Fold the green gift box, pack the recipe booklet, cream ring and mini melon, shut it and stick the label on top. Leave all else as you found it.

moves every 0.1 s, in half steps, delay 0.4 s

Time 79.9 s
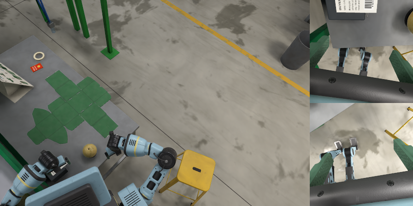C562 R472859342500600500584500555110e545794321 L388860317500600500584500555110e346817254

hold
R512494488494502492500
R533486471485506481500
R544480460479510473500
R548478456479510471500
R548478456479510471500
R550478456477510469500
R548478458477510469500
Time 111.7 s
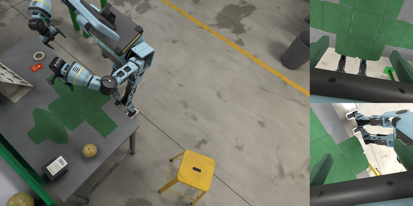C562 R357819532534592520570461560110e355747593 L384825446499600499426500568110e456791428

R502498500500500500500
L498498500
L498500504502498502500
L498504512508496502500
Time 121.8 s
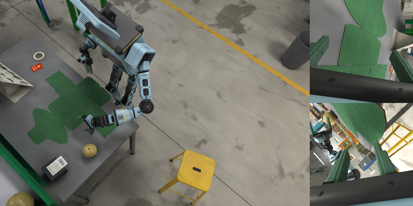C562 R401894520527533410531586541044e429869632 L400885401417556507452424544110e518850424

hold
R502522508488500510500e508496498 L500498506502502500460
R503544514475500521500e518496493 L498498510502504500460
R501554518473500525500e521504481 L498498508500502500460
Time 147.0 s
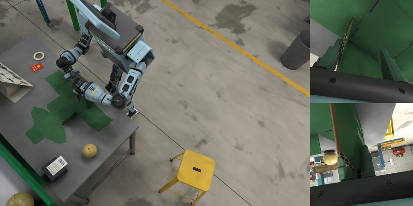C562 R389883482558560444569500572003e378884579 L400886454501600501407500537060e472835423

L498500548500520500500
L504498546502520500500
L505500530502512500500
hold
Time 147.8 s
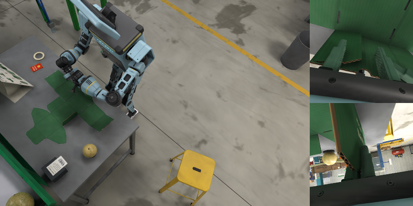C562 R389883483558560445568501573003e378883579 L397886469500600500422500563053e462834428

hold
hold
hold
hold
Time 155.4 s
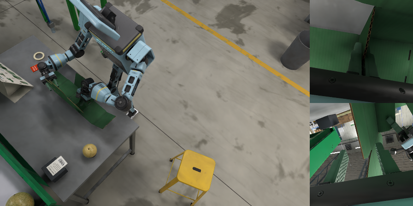C562 R340885474556508418583493556050e370879566 L395889442466587464427500569003e478835420

R518498459506494498500
R525498465504496498500
R533500471
R541500472
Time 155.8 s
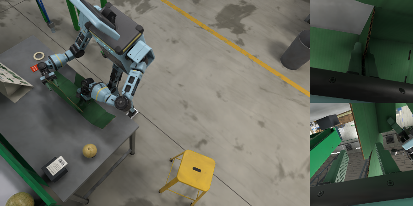C562 R340885473556508418583493555050e370879566 L395889442466587464427500568003e478835420

R539500479500500500466
R528498497
R516498509
hold
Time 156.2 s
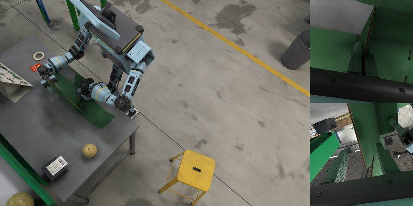C562 R345885466558510420581490558050e371878561 L395889442466587464427500569003e478835420

hold
hold
R500500500500500500484
hold
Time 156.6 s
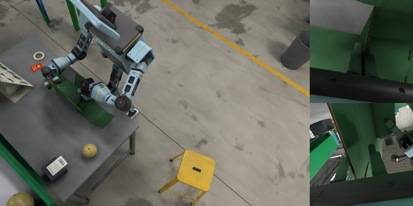C562 R351885463558510419581490558026e375880561 L395889442466587464427499569003e478835420

hold
hold
hold
hold
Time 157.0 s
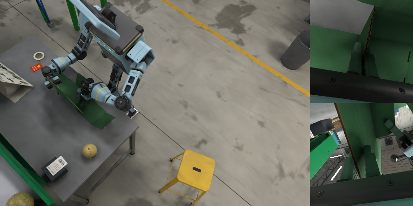C562 R352885464559510420581490558007e375880562 L395889442466587464427499569003e478835420

L500500500498498500540
L500500500498498500540
L500500500500500502540
L500500498500500502540
L500500498498500502540
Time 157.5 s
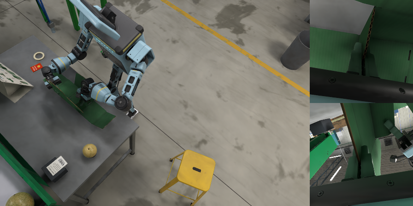C562 R352885464559510420581490558002e375880562 L395889442466587465427499569003e478835420

L500500500498500500526
hold
hold
L502476504
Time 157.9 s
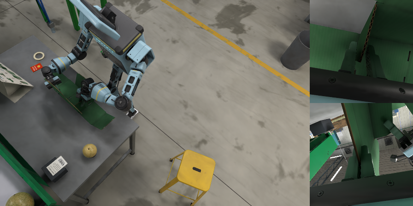C562 R351885464559510420581489558002e375880562 L395889442466587464427499568018e478835420

L508434508e498466490
L508426510e500476492
L504460506e504518506
L502496502e507554516
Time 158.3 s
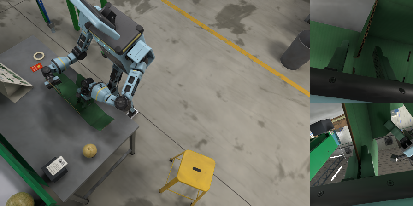C562 R351885464559510420581489558002e375880562 L395888442466587464427500568044e478835421

R500500500 Le509562522
R500500500 Le507562526
L500500500500500500500e505560528
Le505560532
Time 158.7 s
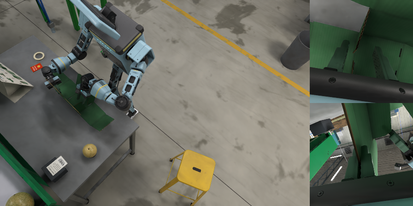C562 R351885464559510420581489558002e375880562 L396877444466587464427500568044e478833420

Le503556534
L500500498e501554538
L502500500500500500460e501550538
R500500500500506502500 L508484502502498502460e501520516
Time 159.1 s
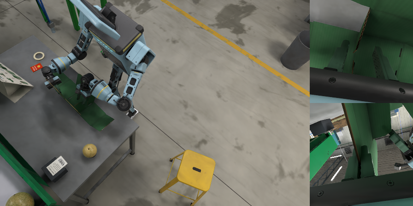C562 R352885464559510420581489558002e375880562 L396877444466587464427500568044e480846425

R502500500500510502500 L516466505504498504460e504496494
R502502500502514502500 L526470503510496504500e516496491
R502500500502514500500 L536486503516494507500e534508493
R502498500502514502500 L548498504522490511500
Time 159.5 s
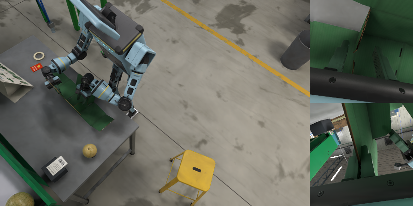C562 R351885464559510420581489558002e375880562 L396877444466587465427499568044e480858433

R502500500502512502500 L560506502527488515470
R502500498502512502500 L566506503531488517500
R504500500502512500500 L566506503531488515500
R502500500500510502500 L564506502531486515500
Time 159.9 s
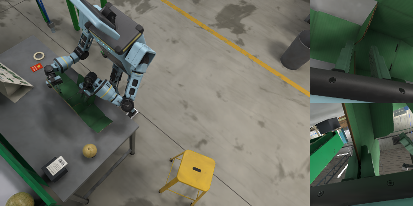C562 R352885464551511415586489550002e379883565 L401872445463588470425492566030e484858432

R500500500500504502500 L564506502531486517500
L564506502531488517500
L566506503531488515500
L566506501531488515500
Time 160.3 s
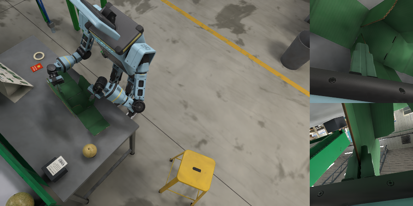C562 R352885464543513411590488542002e383885567 L417873445454588487422467553000e503863433

L566504501531488517500
L566502503531486517500e612474552
L566504503531486515500
L564504500529488515500e600456558
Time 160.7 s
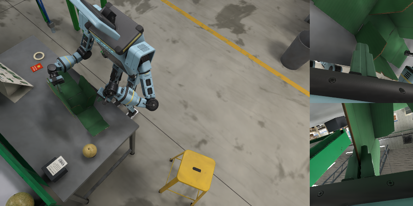C562 R352885464542513410590488541002e384885568 L431874446444583503423447535000e527864438

L562504498529488515500e590458563
L560512498529488515500
L558524496529488515500
L550546492527488515500
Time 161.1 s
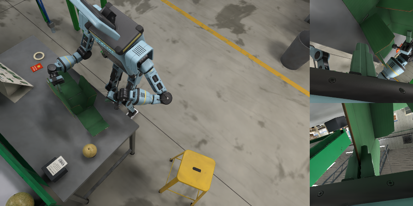C562 R352885465542512410590488541002e384885568 L445875447434573516428432513000e551858448

L539570487528488513500
L529588485526490513500
L523596483524490511500
L519590485522490511500
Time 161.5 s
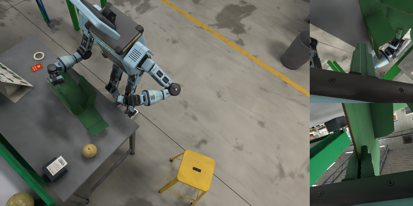C562 R352885465542512410590488541002e384885568 L457878446424560524436423491000e567853465

L513578484518492509500
L505552486512496504500
L495526486
L479510473502500500500
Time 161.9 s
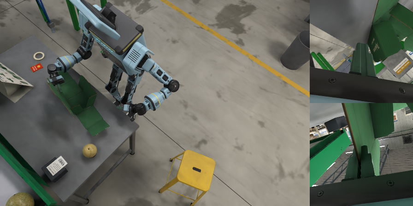C562 R352885464542512410590488541002e384885568 L463894443417549528444421473000e566860478

L463504461
L450500446
L442500440
L438500438
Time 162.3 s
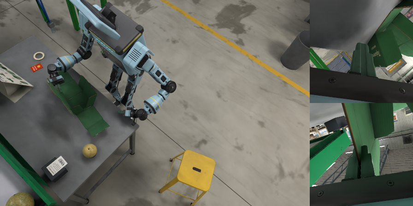C562 R352885464542513410590488541002e384885568 L463906439414542529449422464000e562866480

L438500438
L458498456
L485498483
hold
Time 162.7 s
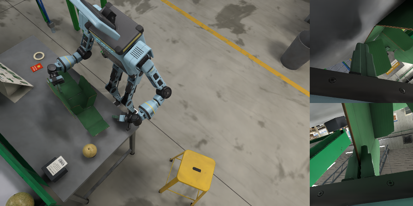C562 R352885464542513410590488541002e384885568 L452906428414542530449422464000e553870469

hold
hold
hold
L479500463500512500500
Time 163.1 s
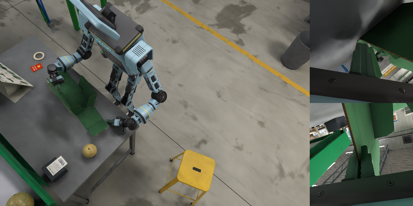C562 R352885464542512410590488541002e384885568 L445906420414542530449422464000e544872461

L459498428498524502500
L455492420498526502500
L464492439498520500500
L479490465498514500500
L490490488496508500510
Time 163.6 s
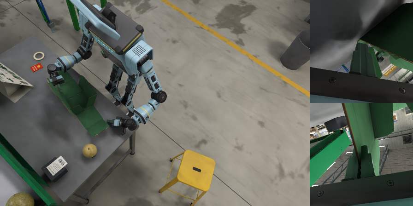C562 R353885465542512410590488541002e384885568 L444906418415542532448422465000e541872458

L498486502494506500509
L498478510492506502514
L497468516488508504500
L497460520484512503531
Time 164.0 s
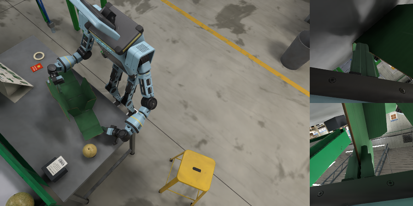C562 R352885464542511410590488541002e384885568 L436905405420542544444421474000e523869443

L495456520482516503500
L491460520480518503526
L489462520478518503500
L487464520478520503526
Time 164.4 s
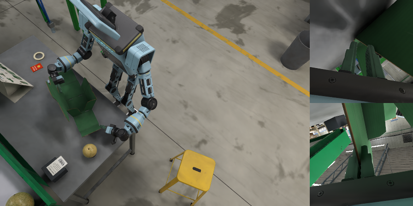C562 R352884464542511410590488541002e384885568 L436900406423544546444419483021e525868442

L485462521478522501500
L479462525476522501524
L467456535474522501500
L456452544474524499515
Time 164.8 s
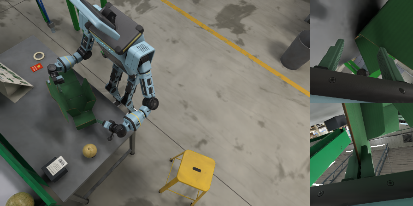C562 R352884464542511410591488541002e384885568 L434891411428550548445417503061e527866440

L448450554480520497500
L439454566486514495500
L435464576492504496500
L435478582498498500500
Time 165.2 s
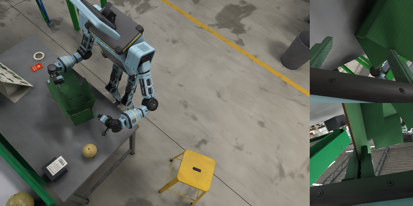C562 R352884464542511410591488541002e384885568 L430883416435558549448419527099e524864437

L433492582498498510500
L431500573493500520494
L440508560483498521500
L454512546473494517488
